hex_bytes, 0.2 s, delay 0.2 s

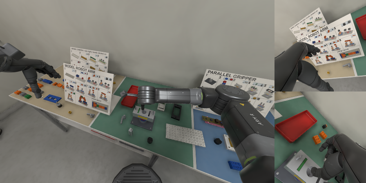R 40 482 370, 1 100 0, 15 0 99, 31, tips 15 15 124, 15 79 125, 6 43 74, -10 40 64, -21 38 58. L -357 260 298, 0 100 0, 0 0 -100, 96, tips 15 12 123, 21 -106 124, 4 -106 125, -13 -107 122, -28 -104 102. Base. Head 0 45. Camera 1469, 0 71 71, 100 0 0

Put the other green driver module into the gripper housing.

6258DC85780B8054E0A968008008008008008008008008008008008007F980D808800800800800800800000800800800800800800800800800800800800800800800800800800800800
